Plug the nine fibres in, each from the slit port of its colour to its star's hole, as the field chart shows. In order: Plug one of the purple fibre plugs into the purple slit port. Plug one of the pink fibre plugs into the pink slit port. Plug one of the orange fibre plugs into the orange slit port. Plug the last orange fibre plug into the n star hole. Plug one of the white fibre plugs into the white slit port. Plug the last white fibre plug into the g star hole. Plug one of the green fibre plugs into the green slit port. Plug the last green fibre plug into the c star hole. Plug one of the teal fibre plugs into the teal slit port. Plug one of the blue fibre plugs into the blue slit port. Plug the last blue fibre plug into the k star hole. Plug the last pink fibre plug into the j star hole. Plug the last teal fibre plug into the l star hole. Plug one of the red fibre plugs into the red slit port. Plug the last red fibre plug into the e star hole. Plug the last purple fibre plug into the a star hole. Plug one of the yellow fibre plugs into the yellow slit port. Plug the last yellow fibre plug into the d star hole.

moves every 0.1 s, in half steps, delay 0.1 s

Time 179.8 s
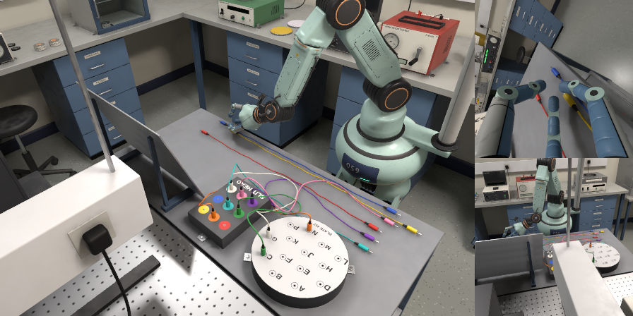C538 R487678530439550561535586464022t500478647i515509646m485509647e562568493

R500500500
hold
R500502503
R489502513
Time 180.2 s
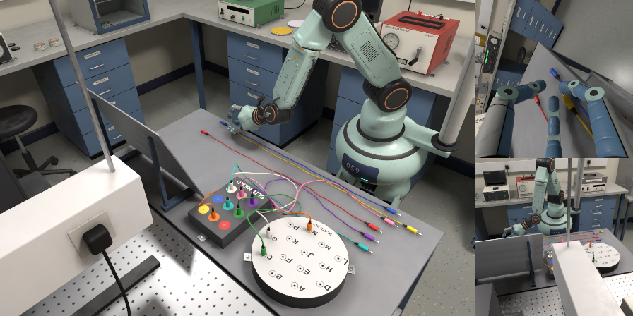C538 R487678530438550561535587465022t500478647i515509646m485509647e562568493

R477502526
R471504535
R473508537500498500500
R476510532
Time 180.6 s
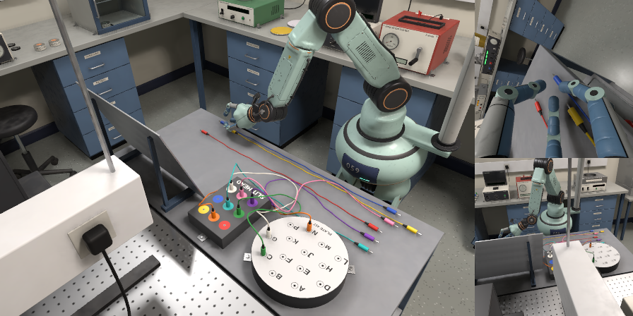C538 R482679537438550561536587465022t500478647i515509646m485509647e559570496

R480512524
R488516514
R495516506
R498510501
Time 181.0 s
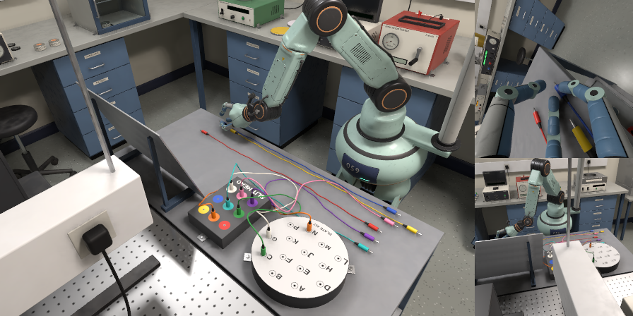C538 R479682540438550560536587465022t500478647i515509646m485509647e555573498

R499504498
R496500495
R494500495
R493500493
